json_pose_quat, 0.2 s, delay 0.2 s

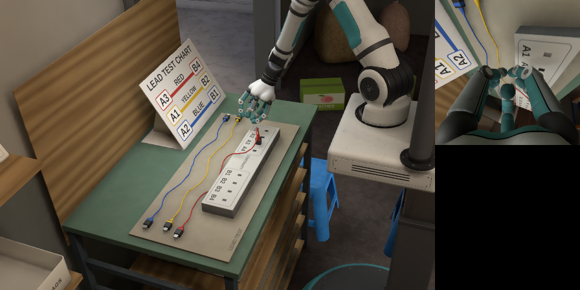R 540 -180 115, 38 31 -87, -56 83 4, 24, tips 0 -14 147, 14 -4 147, 15 20 146, 13 -17 93, -23 -7 147. Base. Camera -49 1282 1122, 36 -73 -58, -91 -40 -8
{"arm": {"position": [0.540, -0.180, 0.115], "rotation": [0.236, -0.279, 0.926, 0.094], "gripper": 0.024, "thumb": [0.000, -0.014, 0.147], "index": [0.014, -0.004, 0.147], "middle": [0.015, 0.020, 0.146], "ring": [0.013, -0.017, 0.093], "little": [-0.023, -0.007, 0.147]}, "base": [0.000, 0.000, 0.000]}

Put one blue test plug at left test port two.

{"arm": {"position": [0.572, -0.198, 0.112], "rotation": [0.220, -0.305, 0.926, -0.043], "thumb": [0.000, -0.013, 0.147], "ring": [0.012, -0.017, 0.094], "little": [-0.023, -0.008, 0.147]}}
